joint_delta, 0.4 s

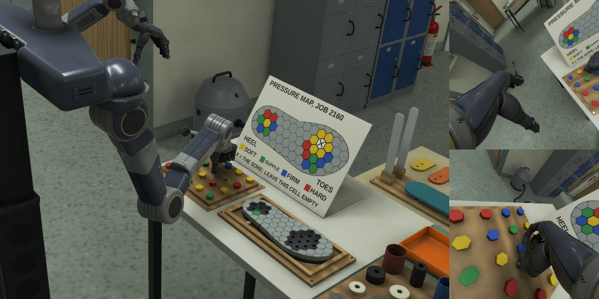R joints -3 25 -18 80 19 -68 -19, 537 -20 875, 0 0 -100, 78 63 0, 7, tips 18 30 107, 22 61 109, 7 44 67, -10 40 59, -21 39 54. L joints 58 78 -56 112 63 -100 40, 473 251 1170, 0 0 -100, -100 0 0, 96, tips 15 12 123, 21 -106 124, 4 -106 125, -13 -107 122, -28 -104 102. Torso joints 654. Base. Camera -508 -1211 1846, 58 65 -49, 76 -64 6

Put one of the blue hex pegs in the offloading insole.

R512506506546503448503493t501511494i499486492m500500497r500501498l500501498 L500500500500500500500500 B500500500
